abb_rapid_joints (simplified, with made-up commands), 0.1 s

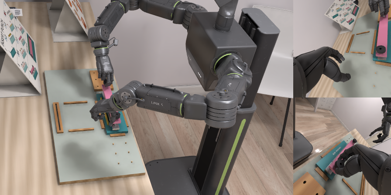R joints 91 47 -101 102 119 -55 -57, 462 -104 110, 0 0 -100, -17 99 0, 20, tips 13 21 104, 21 54 106, 5 54 105, -9 36 47, -18 35 43. L joints 116 56 -123 107 96 -39 8, 537 199 173, 0 0 -100, -76 65 0, 42, tips 12 -12 104, 20 -67 105, 5 -67 105, -9 -34 55, -18 -32 50. Torso joints 688. Base. Camera 827 1305 1208, -29 -73 -62, -96 26 14
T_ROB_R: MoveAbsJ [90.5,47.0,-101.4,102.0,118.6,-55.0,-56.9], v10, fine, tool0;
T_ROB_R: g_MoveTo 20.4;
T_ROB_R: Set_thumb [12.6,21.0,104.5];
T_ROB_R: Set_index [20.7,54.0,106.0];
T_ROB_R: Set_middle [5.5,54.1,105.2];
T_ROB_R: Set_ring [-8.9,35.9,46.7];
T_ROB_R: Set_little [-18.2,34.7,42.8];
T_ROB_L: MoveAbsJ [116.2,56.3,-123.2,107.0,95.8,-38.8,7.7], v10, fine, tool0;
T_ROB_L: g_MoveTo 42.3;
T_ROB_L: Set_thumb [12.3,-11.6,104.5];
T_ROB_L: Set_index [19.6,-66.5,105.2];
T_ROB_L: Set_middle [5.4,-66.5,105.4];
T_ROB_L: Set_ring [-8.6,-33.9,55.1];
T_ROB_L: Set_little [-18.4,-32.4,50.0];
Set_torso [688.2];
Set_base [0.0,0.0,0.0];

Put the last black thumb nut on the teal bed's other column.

T_ROB_R: MoveAbsJ [90.0,46.9,-101.6,101.9,118.3,-54.6,-57.1], v30, fine, tool0;
T_ROB_R: g_MoveTo 4.8;
T_ROB_R: Set_thumb [14.4,34.4,101.3];
T_ROB_R: Set_index [19.1,44.5,103.0];
T_ROB_R: Set_middle [5.3,49.7,103.7];
T_ROB_R: Set_ring [-9.1,36.2,46.3];
T_ROB_R: Set_little [-17.8,34.1,43.1];
T_ROB_L: g_MoveTo 42.7;
T_ROB_L: Set_thumb [12.1,-11.7,104.5];
T_ROB_L: Set_index [19.5,-65.9,105.3];
T_ROB_L: Set_middle [5.4,-65.9,105.4];
T_ROB_L: Set_ring [-8.7,-34.2,55.4];
T_ROB_L: Set_little [-18.2,-32.5,50.1];
